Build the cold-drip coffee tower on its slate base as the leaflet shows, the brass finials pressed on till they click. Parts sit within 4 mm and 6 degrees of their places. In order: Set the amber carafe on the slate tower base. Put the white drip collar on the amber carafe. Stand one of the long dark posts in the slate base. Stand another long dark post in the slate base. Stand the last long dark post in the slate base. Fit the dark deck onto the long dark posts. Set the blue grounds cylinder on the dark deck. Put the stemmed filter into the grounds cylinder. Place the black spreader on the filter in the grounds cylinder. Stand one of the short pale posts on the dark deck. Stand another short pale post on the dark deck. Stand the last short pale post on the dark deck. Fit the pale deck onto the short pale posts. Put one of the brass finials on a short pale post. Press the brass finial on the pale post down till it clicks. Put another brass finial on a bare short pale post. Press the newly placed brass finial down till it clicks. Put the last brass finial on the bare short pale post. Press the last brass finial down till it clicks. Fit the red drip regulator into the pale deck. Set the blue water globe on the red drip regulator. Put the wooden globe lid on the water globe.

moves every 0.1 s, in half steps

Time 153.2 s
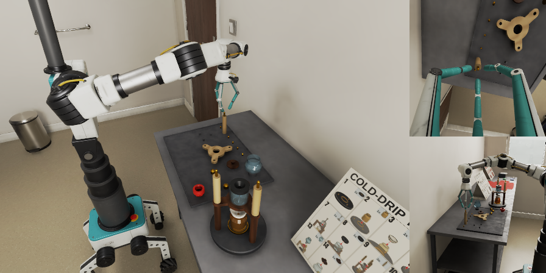C535 R519644519500600500400500490035t500476699i520512699m479512699e485557438

R497568500
R496562502
R496550502
R496532502
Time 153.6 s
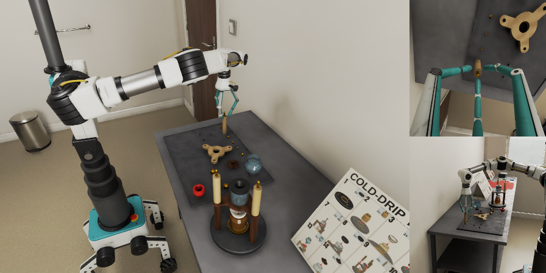C535 R519653519500600500400500490035t500476699i520512699m479512699e486562438

R497520500
R497510500
hold
hold
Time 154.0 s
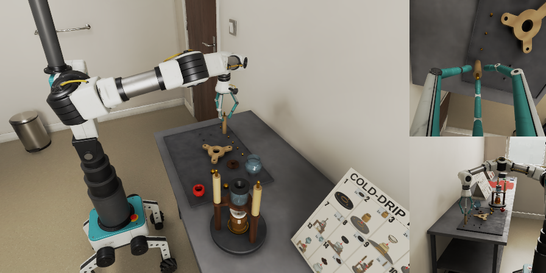C535 R519657519500600500400500490035t500476699i520512699m479512699e486564438

Rt500502500i498499500m502499500
Rt500505500i496498500m504498500
Ri496498500m504498500
Rt500505500i496498500m504498500
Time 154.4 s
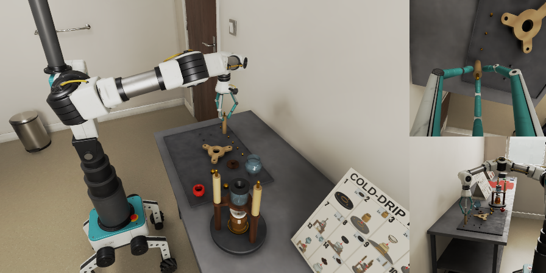C535 R519657519500600500400500490026t500481699i517510699m483510699e486564438

Rt500505500i496498500m504497500
Rt500505500i496498500m504497500
Rt500505500i496498500m504498500
Rt500503499i496498499m504498499
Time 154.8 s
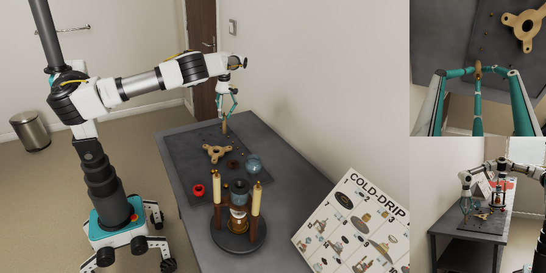C535 R519657519500600500400500490019t500485700i514509700m486509700e486564438

Rt500509496i488492495m512493495
Rt500515494i480488491m520488491
Rt500517494i478487490m522487490
Rt500516494
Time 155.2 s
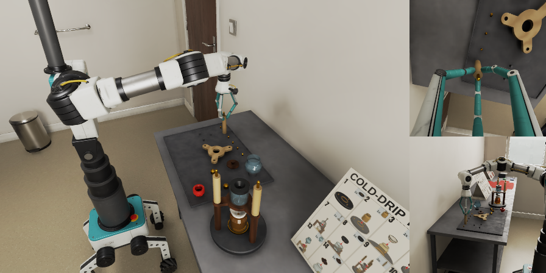C535 R519657519500600500400500490016t500487698i513508699m487508699e486564438

hold
hold
R497482500
R498466499
R498440490
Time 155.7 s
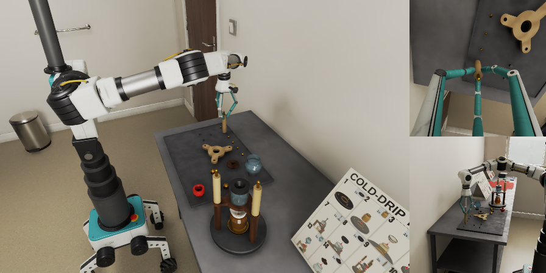C535 R519654519500600500400500490016t500487698i513508699m487508699e486563438

R498422475
R499412445
R502412413
R505424385e496450390
